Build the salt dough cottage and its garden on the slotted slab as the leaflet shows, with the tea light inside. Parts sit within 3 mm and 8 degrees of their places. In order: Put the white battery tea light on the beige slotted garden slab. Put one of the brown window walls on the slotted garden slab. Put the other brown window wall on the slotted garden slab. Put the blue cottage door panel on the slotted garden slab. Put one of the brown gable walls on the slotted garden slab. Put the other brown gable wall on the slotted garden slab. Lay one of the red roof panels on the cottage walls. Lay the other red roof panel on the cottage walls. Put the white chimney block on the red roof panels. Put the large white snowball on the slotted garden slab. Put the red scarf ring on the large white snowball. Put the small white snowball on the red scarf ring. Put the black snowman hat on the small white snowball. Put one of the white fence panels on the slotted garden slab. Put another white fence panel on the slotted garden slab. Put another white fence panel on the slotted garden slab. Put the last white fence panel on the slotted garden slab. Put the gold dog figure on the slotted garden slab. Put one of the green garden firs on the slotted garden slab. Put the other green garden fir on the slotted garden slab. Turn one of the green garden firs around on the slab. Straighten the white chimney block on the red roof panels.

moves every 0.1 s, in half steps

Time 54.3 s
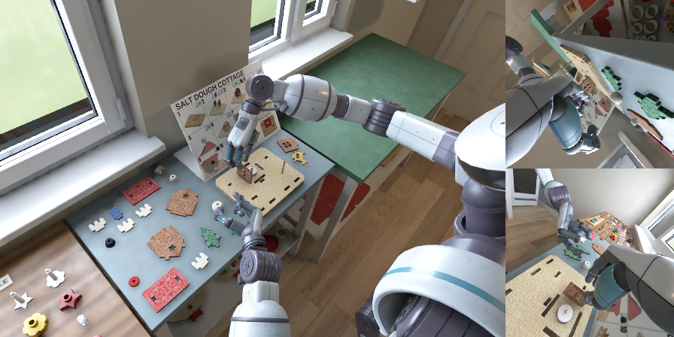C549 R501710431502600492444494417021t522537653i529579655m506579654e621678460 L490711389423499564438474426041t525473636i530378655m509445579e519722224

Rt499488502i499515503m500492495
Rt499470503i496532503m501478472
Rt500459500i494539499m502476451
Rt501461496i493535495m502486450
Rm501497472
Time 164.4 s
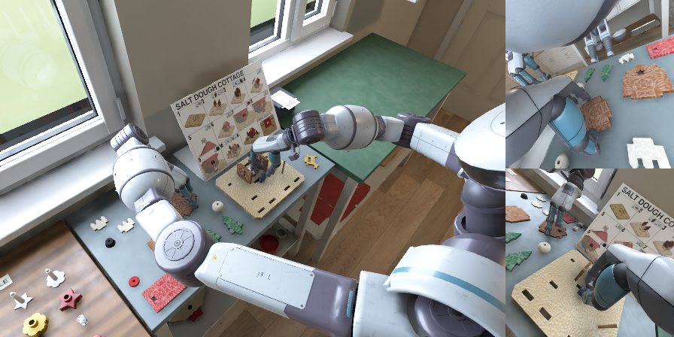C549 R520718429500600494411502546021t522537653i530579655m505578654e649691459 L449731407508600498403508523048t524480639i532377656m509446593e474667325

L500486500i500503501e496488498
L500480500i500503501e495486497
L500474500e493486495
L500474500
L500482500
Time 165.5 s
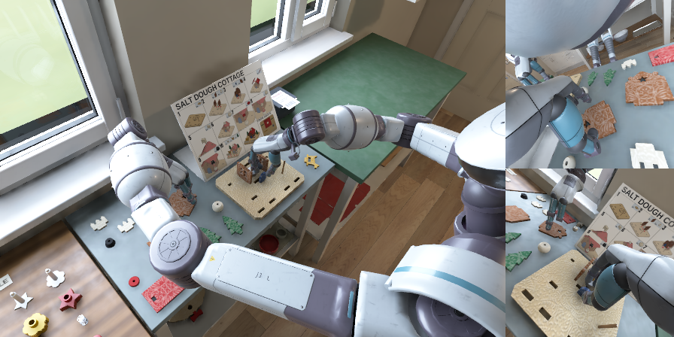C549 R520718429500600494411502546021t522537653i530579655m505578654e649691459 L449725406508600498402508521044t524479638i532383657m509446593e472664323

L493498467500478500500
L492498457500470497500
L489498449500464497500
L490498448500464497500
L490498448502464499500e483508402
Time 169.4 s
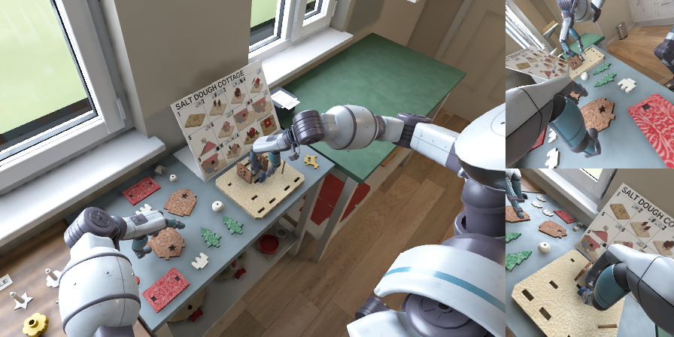C549 R520718429500600494411502546021t522537653i530579655m505578654e649691459 L442729365509599507432511428055t524479639i531361650m509446593e469668247

L500518500
L500520500
L500522500499500498500
L500520500
L500516500
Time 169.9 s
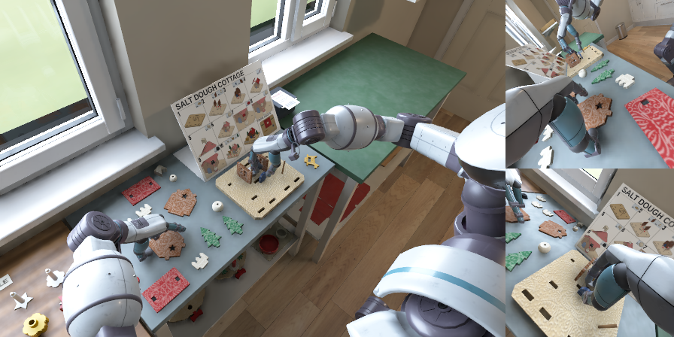C549 R520718429500600494411502546021t522537653i530579655m505578654e649691459 L442734365509599507432511428055t524479639i531361650m509446593e469670248

L499510498
hold
hold
hold
L503500503498500501500
L504496505498500504500
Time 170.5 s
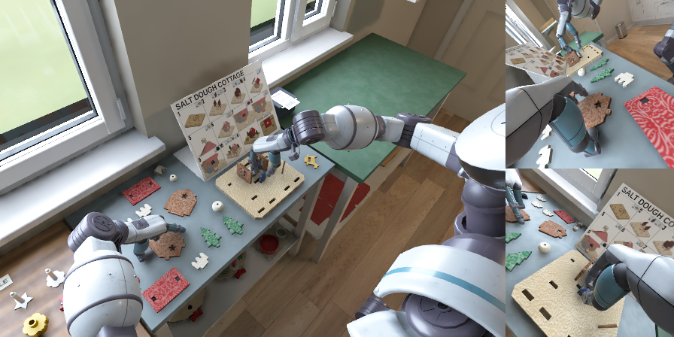C549 R520718429500600494411502546021t522537653i530579655m505578654e649691459 L442735365509599506432511428054t524478638i531361650m509446593e469670249

L503496503498500504500
L500498500
hold
hold
Li500509503
Li500510504
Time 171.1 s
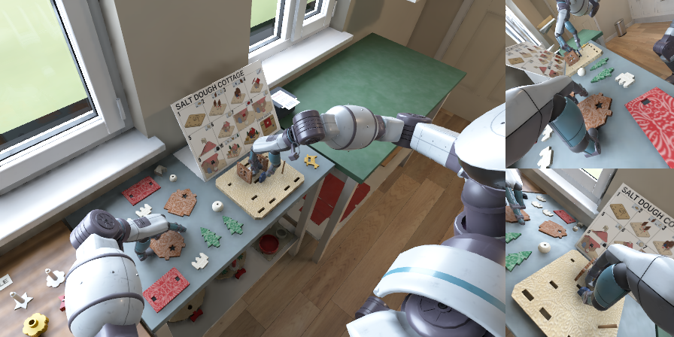C549 R520718429500600494411502546021t522537653i530579655m505578654e649691459 L442735366507600505431509428054t524479638i531363650m509446593e469670249

Li500510504
Li500510503
Li500510503
hold
Lt500499500
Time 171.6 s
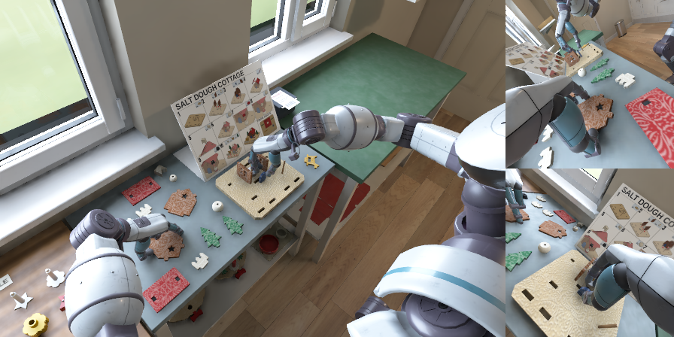C549 R520718429500600494411502546021t522537653i530579655m505578654e649691459 L442734366507600506431509428049t524479639i531373654m509446593e469670249

hold
Li500505501
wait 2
L500500500
L500496500
L500494500
L500492500
L500488500
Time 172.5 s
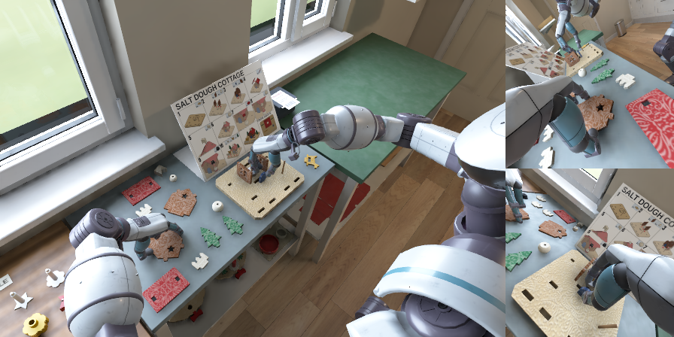C549 R520718429500600494411502546021t522537653i530579655m505578654e649691459 L442733366507600505431509428049t524480639i531374654m509446593e469669248

L500486500
L500484500
L500480500
L500474500e496484498
L500472500
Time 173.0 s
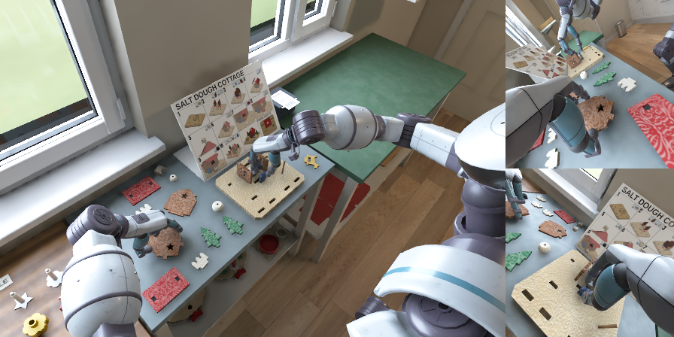C549 R520718429500600494411502546021t522537653i530579655m505578654e649691459 L442729366507600505431508428049t524480639i531374654m509446593e469667248

L500480500
hold
hold
hold
hold
L505500503500498494500
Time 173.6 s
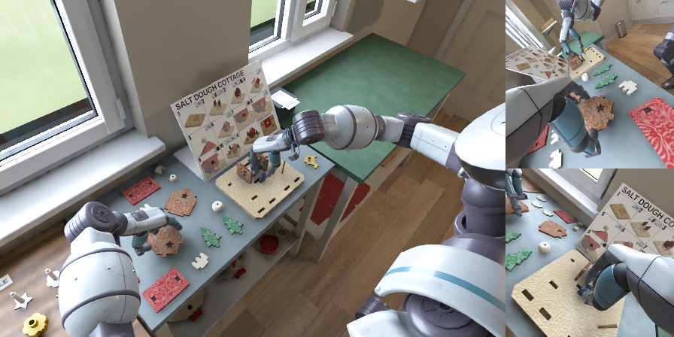C549 R520718429500600494411502546021t522537653i530579655m505578654e649690459 L442726366507600505431509428049t524480639i531374654m509446593e468666248

L512498505501494489500
L522496508502486480500
L528490508502482475500
L533488509503480469500
R500498500 L533484509504480468500
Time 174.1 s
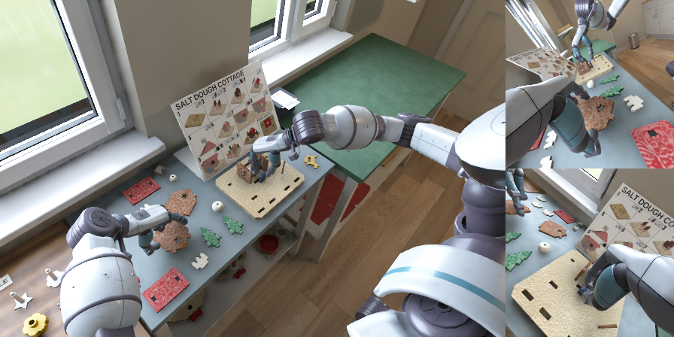C549 R520718429500600494411502546021t522537653i530579655m505578654e649690459 L449724368524597508443521420049t524480639i531374654m509446593e469668246

R499484496500498500500 L536488509504478468500
R497466490500494500500 L535488507503478469500
R492456475504484502500 L535488507504478468500
R490456464507474505500 L535486507504480468500e511504473
R490462454508468506500 L538488507504480468500
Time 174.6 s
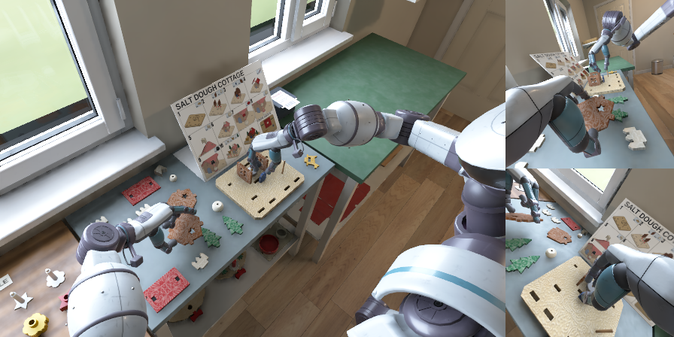C549 R519710424498600497407500536021t522537653i530579655m505578654e646688461 L459721370548586518468536412049t524480639i531374654m509446593e472671240

R490466451506464508500 L538486507504480468500
R489470449506464508500 L536488506504478468500
R487470448508464506500 L535488507503478469500
R487474448509462508500e484484506 L538488507504478471500
R487476448508462509500 L538490507505480469500e521518469
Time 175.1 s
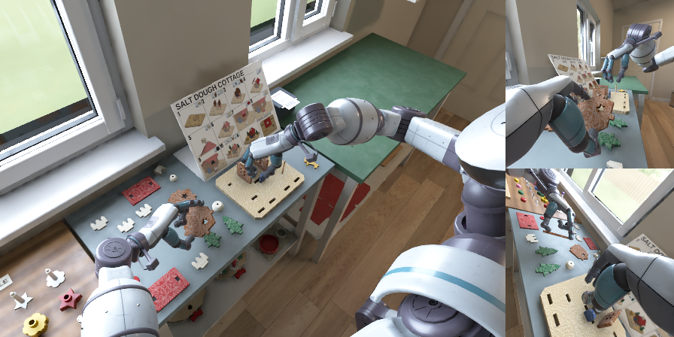C549 R516702411492600503400492504021t522537653i530579655m505578654e642685462 L469717373565570530496543410049t524480639i531374654m509446593e476673233

R487474451506462508500 L538490507504480468500e527528467
R489474449506462508500 L540492508504480468500e531536469
R489476449506464508500 L539492506504478468500e534538466
R489476449508464509500 L539492506504478468500e535540468
R487474448508462509500 L540494508503478469500e538542471
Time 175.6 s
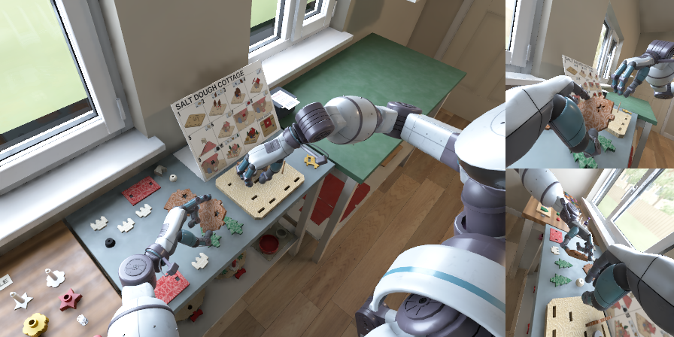C549 R512695398483598506405486471021t522537653i530579655m505578654e637682463 L479713375575549545525543413049t523480639i531374654m509446593e483681225

R489472449508462506500 L542494509504480471500e542546472
R489472449508464506500 L542498509505478469500e546550474
R489474449506464508500 L540502508504478468500e551554473
R487472451508464509500 L542506506504478468500e556560476
R488474455506466508500 L542508506505480469500e564566480
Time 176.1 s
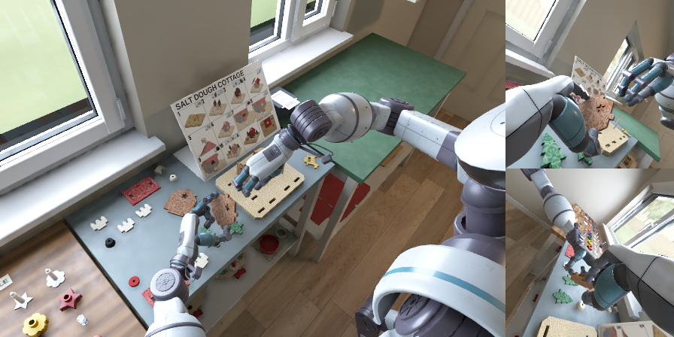C549 R509689386475597506420483443021t522537653i530579655m505578654e628678463 L489712378575529559549535420049t523480639i531374654m509446593e495694218

R485492463505472506500 L543514508504480471500e571570485
R483512477504480505500 L540518508504480471500e573570488
R487526490 L531518505503484476500e563558491
R490526498 L521512503503490485500e546540495
R496516501 L510504502501494492500e524520498
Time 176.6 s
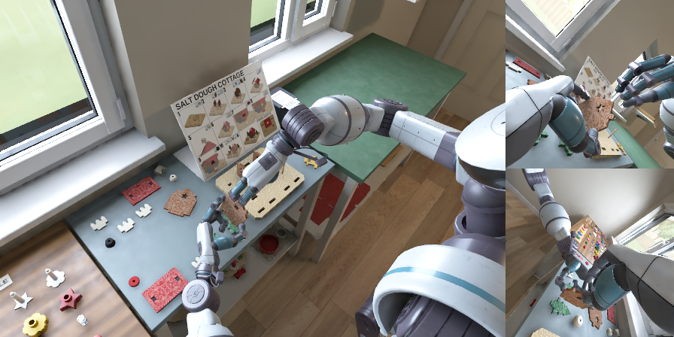C549 R505690379470595505432482429021t522537653i530579655m505578654e623679461 L498715380569508572569522431049t523480639i531374654m509446593e511708215

L506502500500498497500e509508498
L500500500e502502499
hold
hold
hold
hold
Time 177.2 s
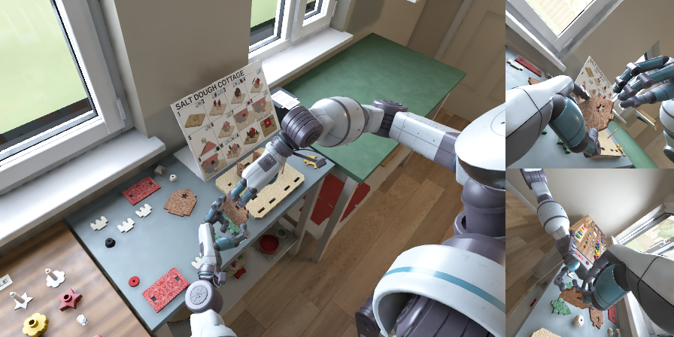C549 R505691379470595505432482429021t522537653i530579655m505578654e624679461 L499715380568507573570521432049t523480639i531374654m509446593e512709215

R497506503499500498500
R497514505
R492524506497498500500
R491530505
R490532503497500500500
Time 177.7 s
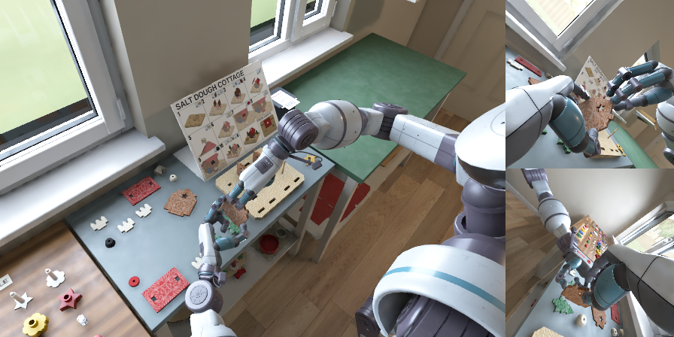C549 R504696381470595503433481429021t522537653i530579655m505578654e625682460 L499715380568507573570521432049t523480639i531374654m509446593e512709215

R491530502
R493524501
R494518500
hold
hold
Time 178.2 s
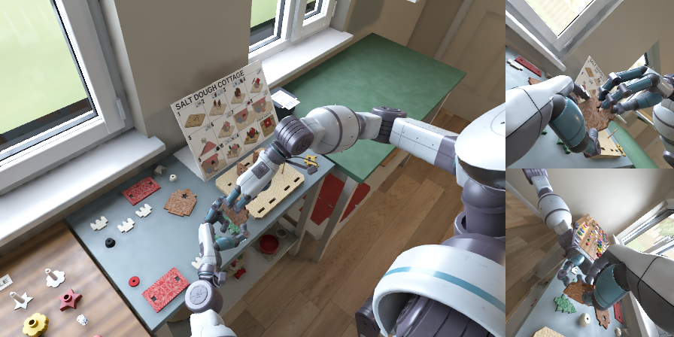C549 R502701381471596503432481429021t522537653i530579655m505578654e625685459 L499715380568507573570521432049t523480639i531374654m509446593e512709215

hold
Rt500508500i500494500m500493500
Rt503521494i501486495m501487494
Rt503522494i501486496m501487494
Rt504522492i500487495m501487493
Rt504525489i499487494m501488493
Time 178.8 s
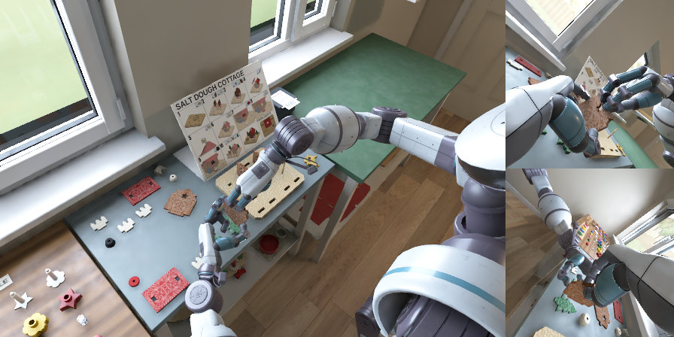C549 R502701381471596503432481429002t523547652i531570653m506570652e625685459 L499715380568507573570522432049t523480639i531374654m509446593e512709215

R500500500t504525488
hold
Ri499487495
hold
hold
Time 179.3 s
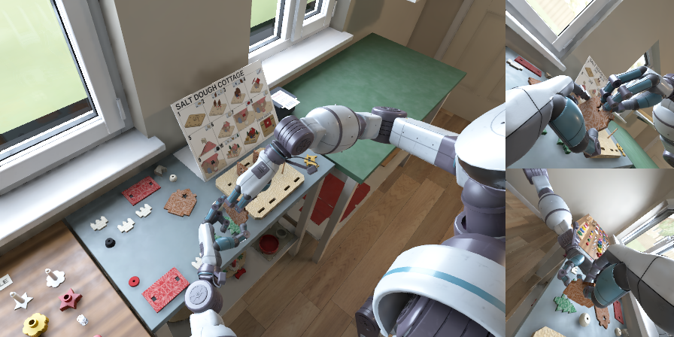C549 R502701381471596503432481429002t524548651i531571653m507570651e625685459 L499715380568507573570521432049t523480639i531375654m509446593e512709215

Lt500499500i501490497
Lt500499500i502490497
Lt500501500i502490496
Lt500501500i501494497
Li500493497
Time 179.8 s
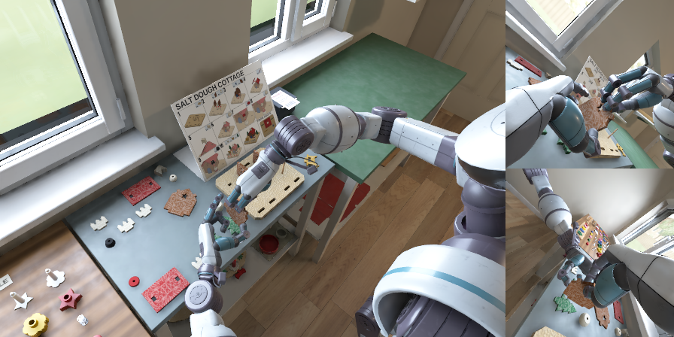C549 R502701381471596503432481429001t524548651i531571653m507570651e625685459 L499715380568507573570521432055t523480639i533363650m509446593e512709215

Li500496498
Li500498499
hold
hold
Rt499505499i498503501m499505503 L502500499
Rt499507499i498497499m499502502 L499500496e512508498
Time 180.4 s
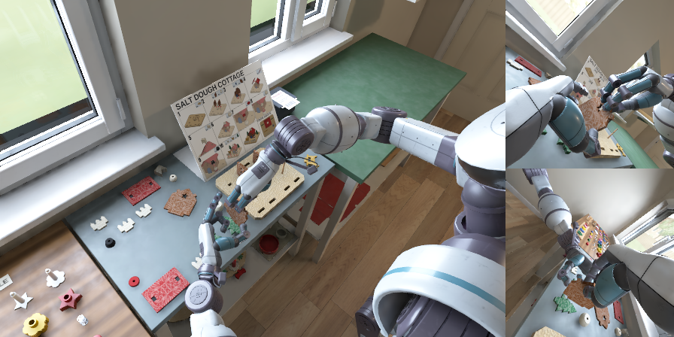C549 R502701381471596503432481429002t524548651i531571653m507570651e625685459 L499715380568507573570521432057t523480639i533359649m509446593e512709215

Rt500517495i498490497m500498500 L487498482e519510492
Rt501519493i499485495m500493497 L473496468i499501500e522506486
Rt502520492i500485494m500491496 L465496462i498502501e523504483
R501498502 L466496463i498502501e522506486
R501498510500506500500 L478500477i499503501e516506491
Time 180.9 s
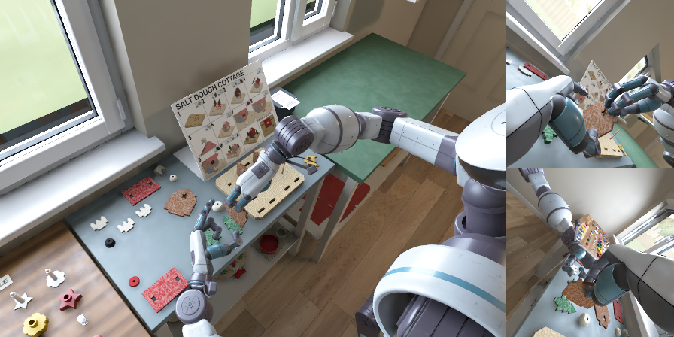C549 R502701381471596503432481429002t523550651i530572653m505572653e625685459 L492714372568507573570521432056t523480639i531361649m509446593e518711211

R498494523497512500500i499486495 Li500501500e506504498
R494488542495522497500 Li500500501
R489482559494530492500 L501500502i500502501
R486476567492534491500 Li500502501
R484478568492536491500 Li500499500
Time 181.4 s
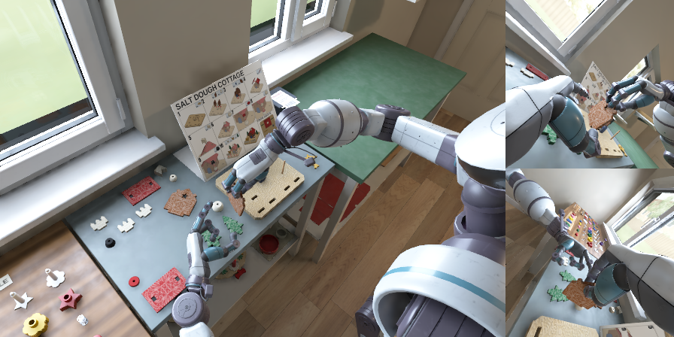C549 R501698391475597504420481443002t523550651i529572654m505572653e627683460 L491714372568507573570521432055t523480639i531363650m509446593e518712211

R485476570491536492500 Li500499500
R485478570491536492500 Li500498499
R484478571492536491500e496478508 Li500498499
R483478569492536491500e494478508
R483476569492536491500e491476508 Li500499500
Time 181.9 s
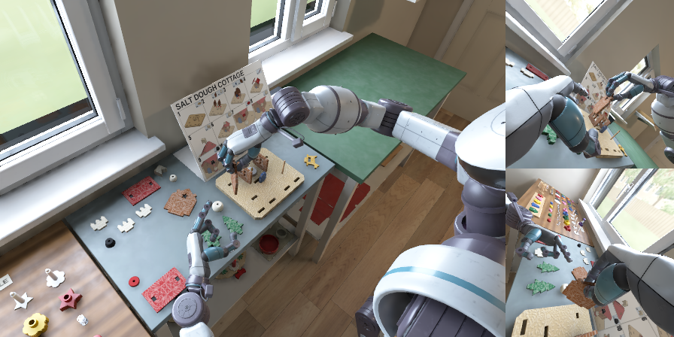C549 R496692410485599502404486476002t523550651i529572654m505572653e627679462 L491714371568507573570521432057t523480639i531360649m509446593e518711211

R485478570492536491500 Li500499500
R485476570492536491500
R485476570492536491500
R484478568492536491500
R484478568492536491500
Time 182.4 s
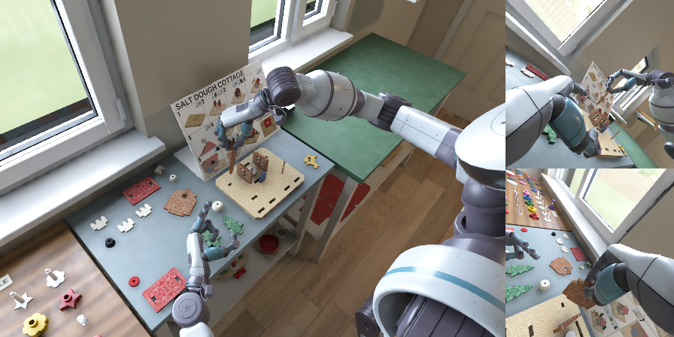C549 R493687427493600498400493505002t523550651i529572654m505572653e624674463 L491714371568507573570521432057t523480639i531359649m509446593e518712211

R486482567492536491500
R490486563494536490500
R495494559494536490500
R501500557492536491500
R507516549492536491500e500492503
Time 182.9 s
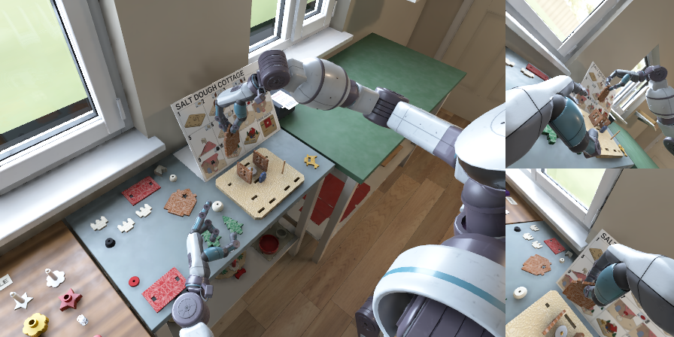C549 R491684443500600491407504537002t523550651i529572654m505572653e620670463 L491714371568507573570521432057t523480639i531359649m509446593e518712211

R515528542492534491500
R526546531492534491500
R534560519492532491500
R532568510496526493500
R525562502498518494500
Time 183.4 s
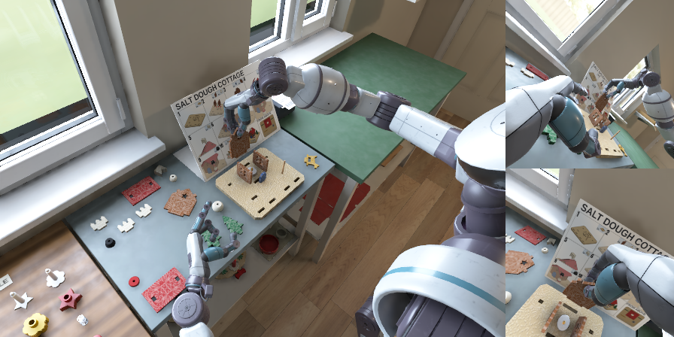C549 R498696451504598483424515564002t523550651i529572654m505572653e624674463 L491714371568507573570521432057t523480639i531359649m509446593e518712211

R516550497
R507532496t501519492m501492496
R503516497500500500500
hold
hold
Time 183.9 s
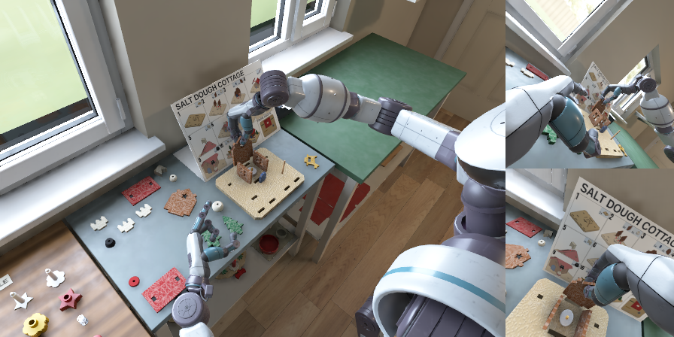C549 R500704451505598482427516567002t523549651i529572654m506571653e627678462 L491714371568507573570521432057t523480639i531359649m509446593e518712211

hold
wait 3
R505506493504500505500
R508514488506498508500e523506502
R511520485506496508500
R509518489505496506500
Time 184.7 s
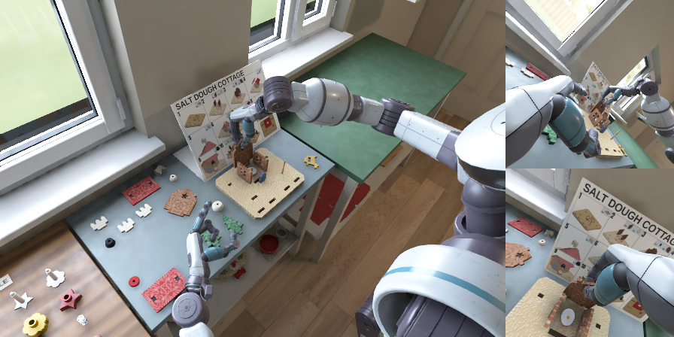C549 R501706449501599485426511566002t523549651i529572654m506571653e630679462 L491714371568507573570522432057t523480639i531359649m509446593e518711211

R506516492
R502510499501500502500
hold
R500504500
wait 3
R502500499
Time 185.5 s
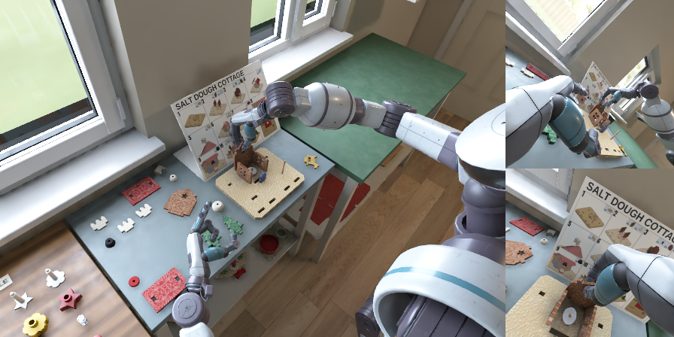C549 R502708448500599487425509566002t523549651i529572654m506571652e632681462 L491714371568507573570521432057t523480639i531359649m509446593e518711211

R502498499501500502500
hold
R498498501
R497500503
R495500504
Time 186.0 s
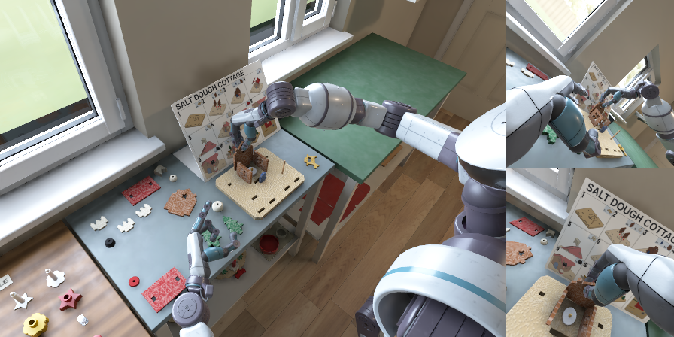C549 R502708448499599487425508566002t523549651i529572654m506571652e632681462 L491714371568507573570521432057t523480639i531359649m509446593e518711211

R498500504
R498500504
R501500504
R504502505501500502500
R507502502503500503500
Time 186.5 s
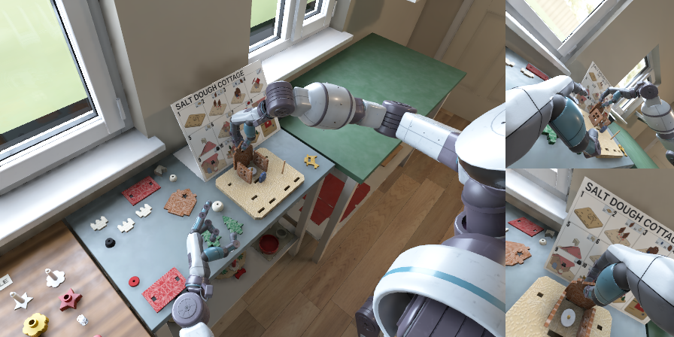C549 R501708449499599487425508566002t523549651i529572654m506571652e632681462 L491714371568507573570521432057t523480639i531359649m509446593e518711211

R507504496507500505500
R510504487512500508500
R512508477517498511500t500519492i501487495m501491495
R510510471523498509500
R507512471525500505500
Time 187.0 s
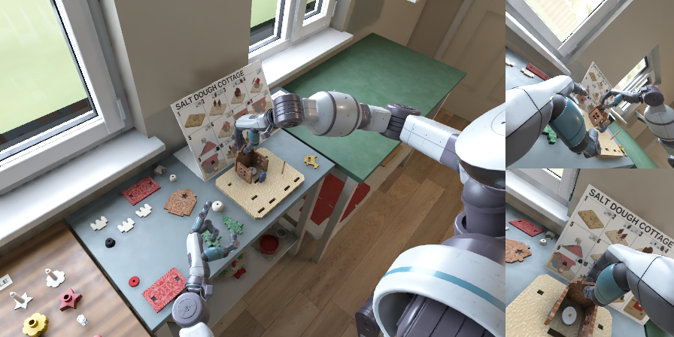C549 R504710446492600499424494565002t523549651i530572654m506571652e637684462 L491714371568507573570521432057t523480639i531359649m509446593e518711211

R502508480517500501500
hold
hold
R500500500t500515495i499491497m500493497 L495498504497504503500e487496506
R500498500500500500500t500505498i500497499m500498499 L489494509494510505500e470490514
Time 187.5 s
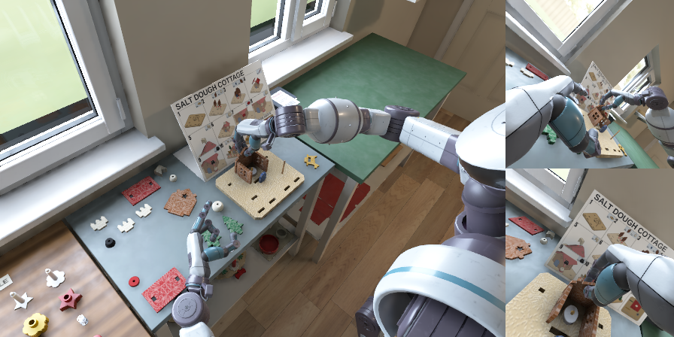C549 R504710444491599507424488564002t523549651i531572653m506571652e636685461 L491714372568507573570521432057t523480639i531359649m509446593e518711211

Rt500499500i500501500m500501500 L480486517492520509500e446478529
L474482522489528512500e424464540
R498500501i500501500m500501500 L471482524485530513500
Rt500499500 L471484524480528514500
Rt500497500i500503500m500503500 L471484524477524517500
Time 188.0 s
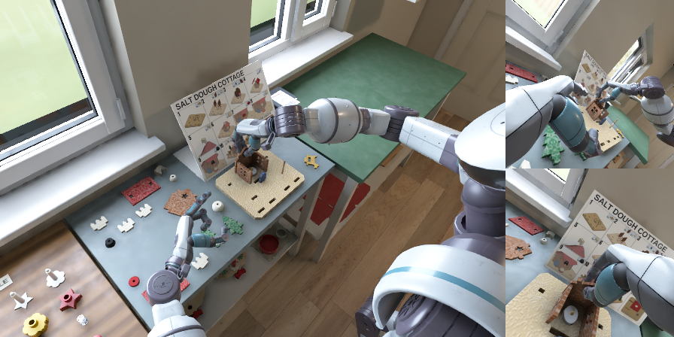C549 R504710444491599507424488564006t523547652i531574654m506573653e636685461 L486711376582522553550519416057t523480639i531359649m509446593e500702221

R502498499i500503500m500503500 L472488523476522518500
R500490500 L475490523473520518500
R500482500t499495501m500502501e497486505 L475492523471516519500
R500470500t499494501 L477494525471512519500
R500464500i499501500m500502501 L478496524471510522500
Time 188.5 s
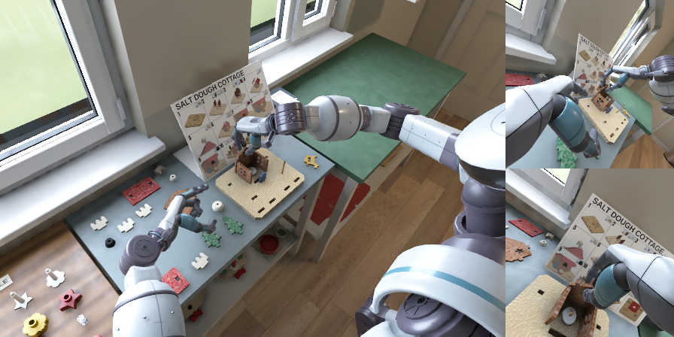C549 R504707444491599507424488564015t522541652i531577654m506577653e635682462 L480710382584545531533504406057t523480639i531359649m509446593e484690234

R500468500t499496501i499501501 L480498522470506523500
R500476500 L480500522470502523500
R500488500m500501501 L482502523470498523500
L482500523471496522500
R500500500 L484500521472494523500e471462534
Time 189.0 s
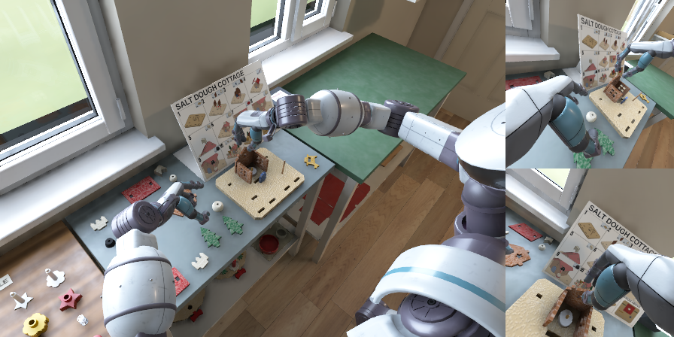C549 R504701444491599507424488564021t521537653i530578655m506579654e634680463 L474711387574566514532484407057t523480639i531359649m509446593e475681244

L483500520474492525500
L483500520475488526500
L484502519475486526500
L487504519478482526500
L487504519479482525500
